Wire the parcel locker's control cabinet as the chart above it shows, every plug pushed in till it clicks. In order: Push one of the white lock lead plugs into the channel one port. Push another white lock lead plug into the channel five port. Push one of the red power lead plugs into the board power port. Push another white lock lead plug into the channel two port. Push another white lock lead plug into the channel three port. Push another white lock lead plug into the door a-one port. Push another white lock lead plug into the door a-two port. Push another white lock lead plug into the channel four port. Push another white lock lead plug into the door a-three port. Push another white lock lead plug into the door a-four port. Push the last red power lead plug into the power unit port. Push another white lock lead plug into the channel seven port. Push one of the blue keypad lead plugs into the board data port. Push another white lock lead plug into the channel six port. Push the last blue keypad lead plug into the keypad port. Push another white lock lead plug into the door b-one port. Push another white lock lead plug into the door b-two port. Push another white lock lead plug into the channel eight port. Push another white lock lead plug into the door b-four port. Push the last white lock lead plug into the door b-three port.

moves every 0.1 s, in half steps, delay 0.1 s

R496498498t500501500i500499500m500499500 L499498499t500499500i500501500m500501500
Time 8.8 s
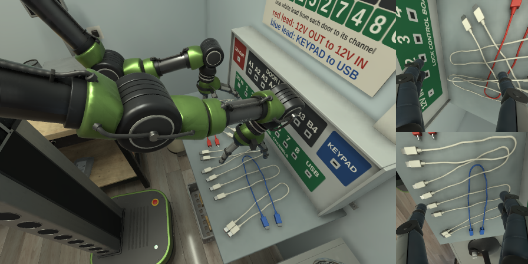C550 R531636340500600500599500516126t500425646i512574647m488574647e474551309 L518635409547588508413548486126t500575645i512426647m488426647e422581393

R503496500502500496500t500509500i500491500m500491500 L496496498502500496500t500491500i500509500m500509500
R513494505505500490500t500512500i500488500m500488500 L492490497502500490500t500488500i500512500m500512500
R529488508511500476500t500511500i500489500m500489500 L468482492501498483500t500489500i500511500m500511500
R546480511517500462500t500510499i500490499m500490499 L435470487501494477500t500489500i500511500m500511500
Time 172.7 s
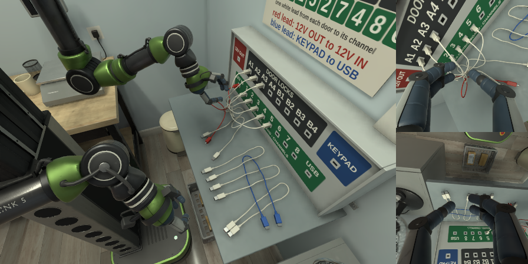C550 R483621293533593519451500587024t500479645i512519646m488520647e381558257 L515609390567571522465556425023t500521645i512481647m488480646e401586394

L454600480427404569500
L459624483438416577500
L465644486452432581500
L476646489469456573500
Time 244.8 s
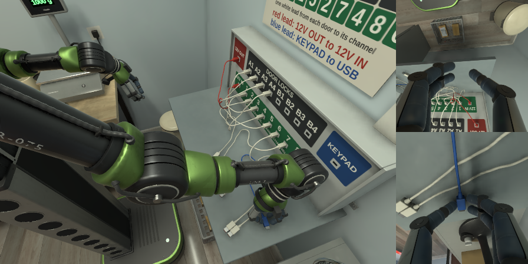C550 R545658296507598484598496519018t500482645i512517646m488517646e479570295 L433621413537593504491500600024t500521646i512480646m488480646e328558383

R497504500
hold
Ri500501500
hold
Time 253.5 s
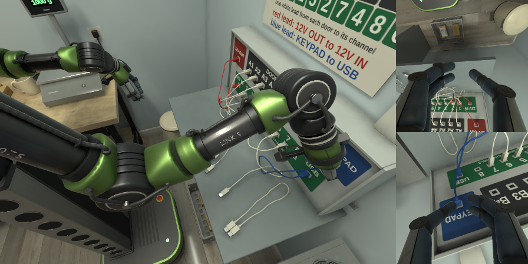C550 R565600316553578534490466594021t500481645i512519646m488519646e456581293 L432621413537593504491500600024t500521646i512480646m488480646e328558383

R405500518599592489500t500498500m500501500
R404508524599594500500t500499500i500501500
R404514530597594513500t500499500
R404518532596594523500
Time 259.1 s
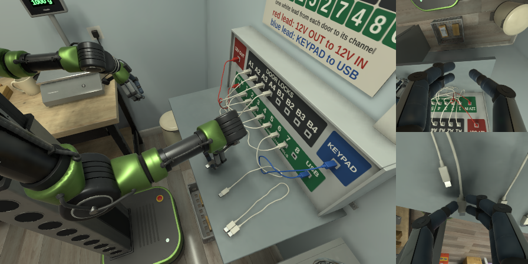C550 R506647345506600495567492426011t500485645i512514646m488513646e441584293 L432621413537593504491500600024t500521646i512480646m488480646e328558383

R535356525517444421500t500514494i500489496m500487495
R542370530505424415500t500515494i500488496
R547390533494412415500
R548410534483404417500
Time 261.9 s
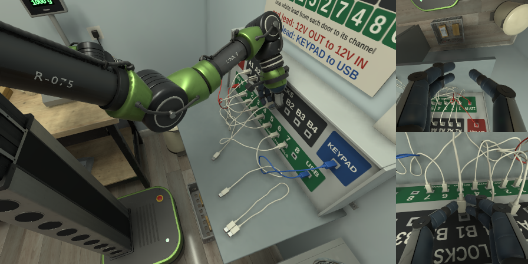C550 R556609376517598514464493593011t500485645i512514646m488513646e475561328 L432621413537593504491500600024t500521646i512480646m488480646e328558383

hold
R497498503499502499500
R500498508494502497500
R504498510
R507500507
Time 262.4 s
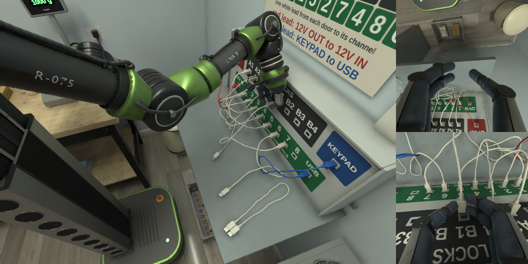C550 R556609377518598513464494593011t500485645i512514646m488513646e476559329 L432621413537593504491500600024t500521646i512480646m488480646e328558383

R510500505
R511498503
R513496502
R511498500
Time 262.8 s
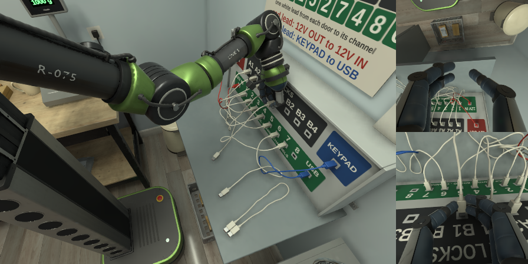C550 R557609378518598511464496593011t500485645i512514646m488513646e477558330 L432622413537593503491500600024t500521646i512480646m488480646e328558383

hold
Rt500512495i500490496m500489496
Rt500513494i500489495m500488495
Rt500515493i500488495m500487494
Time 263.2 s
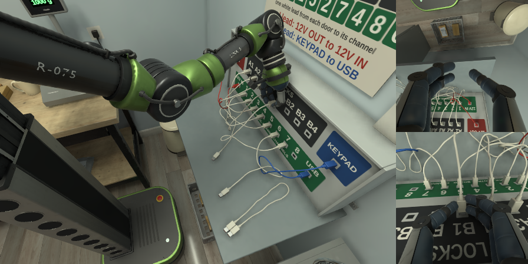C550 R558609378518598511464496593011t500485645i512514646m488513647e478557331 L432621413537593504491500600024t500521646i512480646m488480646e328558383

hold
Rt500514494m500487495
Rt500517492i500485494m500484493
R506496500t500526486i500478490m500478489
Rt500527485i500478489m500477488
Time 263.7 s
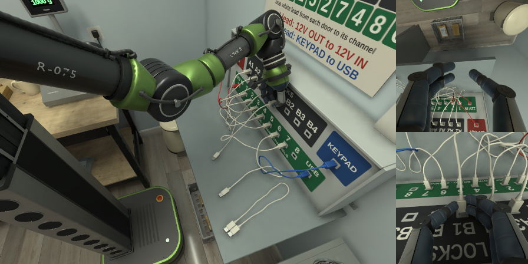C550 R558609378518598511464496593010t500486644i512514646m488513646e478557331 L432621413537593504491500600024t500521646i512480646m488480646e328558383

R513496502i500477489
R517498503m500476489
R522496506
R527496508
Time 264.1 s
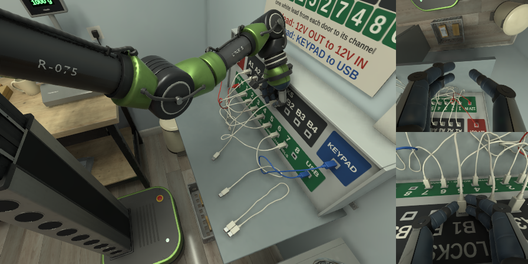C550 R559609379517598511464496593010t500487644i512514645m488513646e479556331 L432621413537593504491500600024t500521646i512480646m488480646e328558383

R527498508
R521498505
R508498500t500527484i500478490
R500498497
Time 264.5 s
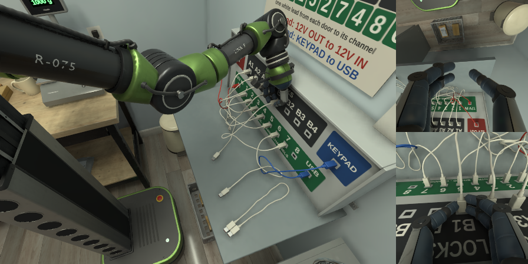C550 R560609379517598511464496593010t500487644i512514646m488512646e481553333 L431621413538593504491500600024t500521646i512480646m488480646e328558383

R497498497
hold
R497498497501502499500
hold
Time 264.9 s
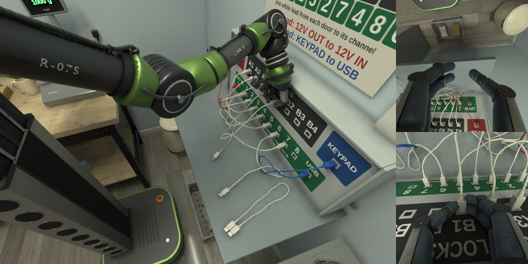C550 R560609379518598511464496593010t500487644i512514646m488513646e479555332 L432621413537593503491500600024t500521646i512480646m488480646e328558383

hold
Rt500524487i500480491m500478489
Rt500519491i500484494m500482492
Ri500485494m500483492
R497496497
Rt500519491
hold
Rt500520490i500483493m500481491
Rt500519491i500484494m500483492
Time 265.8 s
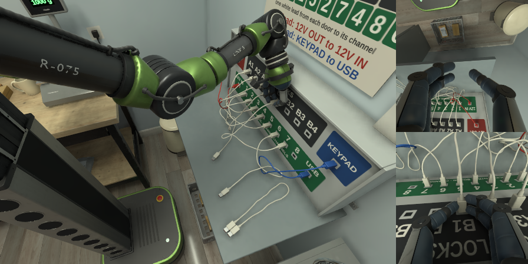C550 R560609379518598512465495594010t500487644i512514646m488513647e479555331 L432621413537593503491500600024t500521646i512480646m488480646e328558383

Rt500522489i500482492m500480491
Rt500524487i500480491m500478489
Rt500527485i500478490m500476488
R496496496t500514494i500488496m500487495
R493496496t500499500i500500501m500500501
R492490494504500496500t500498500i500502500m500502500
R487480493509500489500t500497500i500503500m500503500
R475468488522506479500t500497500i500503499m500503499
R457458480541516470500
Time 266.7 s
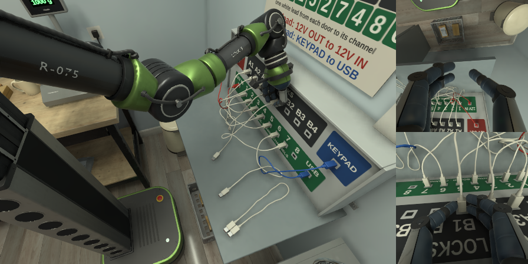C550 R560608379520597513465494593015t500484644i512516646m488515647e477558330 L432621413537593503491500600024t500521646i512480646m488480646e328558383

R437456474560528465500i500502500m500504499
R422460466579548470500t500498501i500502501m500503500
R412470462593566479500t500498501
R412482459598580493500t500498501
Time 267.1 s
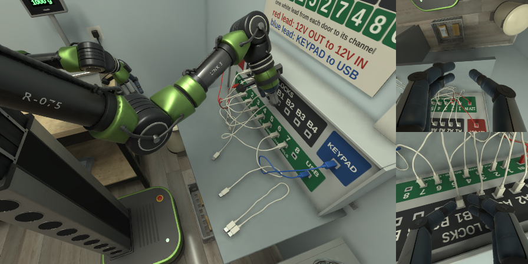C550 R552602376539586534474474593020t500481645i512518646m488519646e464572318 L432621413537593503491500600024t500521646i512480646m488480646e328558383

R415494462597588507500i500501500
R420504465593594523500t500499500
R423514468588596535500
R426524471581600548500
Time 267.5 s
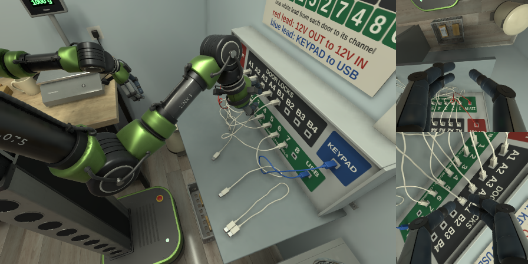C550 R539599371560562551513430570023t500480645i512520647m488519647e447582303 L432621413537593504491500600024t500521646i512480646m488480646e328558383

R429532471572600556500
R432538471562602566500
R434548471550602574500
R437560471539602582500
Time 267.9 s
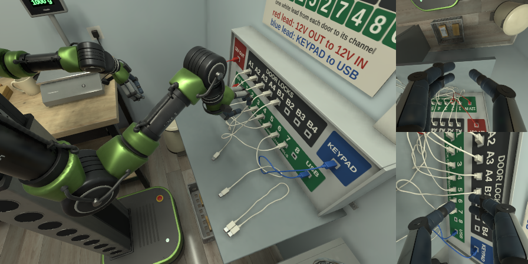C550 R529603367569560540559421518024t500479645i512520647m488519647e438585295 L432621413537593504491500600024t500521646i512480646m488480646e328558383

R440576474526600589500
R444596476508596594500
R448618477493586597500
R460638480477572596500
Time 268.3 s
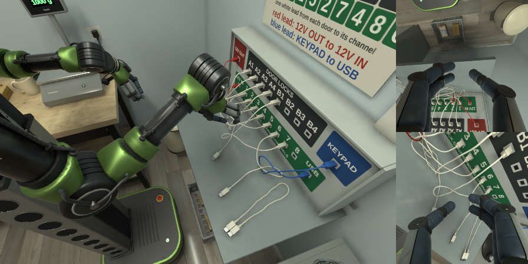C550 R519615362552583518583456466024t500479645i512520647m488519647e439584295 L432621413537593504491500600024t500521646i512480646m488480646e328558383

R469648485470556588500
R480642491468540571500
R487624493473526553500
R492592494481516535500
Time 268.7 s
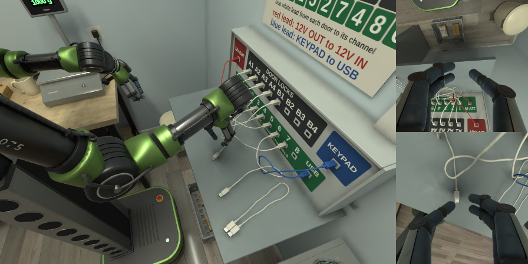C550 R513638360509599494579489440024t500479645i512520647m488519647e451581303 L432621413537593504491500600024t500521646i512480646m488480646e328558383

R493562496487508521500
R495534494494504511500
hold
R497504497
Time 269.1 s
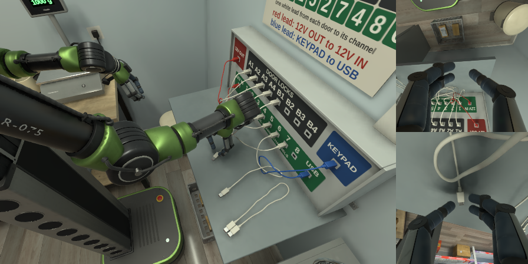C550 R511650359492598485576496435024t500479645i512520647m488519647e459577308 L432621413537593504491500600024t500521646i512480646m488480646e328558383

hold
hold
hold
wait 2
R500500500
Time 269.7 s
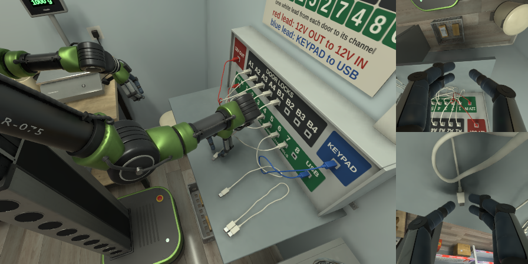C550 R511651359491598485576497435024t500479645i512520647m488519647e460577308 L432621413537593504491500600024t500521646i512480646m488480646e328558383

hold
hold
hold
R497510497499502499500t500501500i500498500m500499500
R494522497t500503499i500497499m500497499
